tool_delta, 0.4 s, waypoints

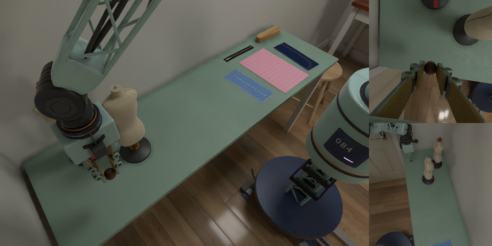R -231 647 311, -1 100 0, 76 1 65, 32. Camera 858, 0 80 61, 100 0 0

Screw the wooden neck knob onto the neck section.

R541544361498500493488
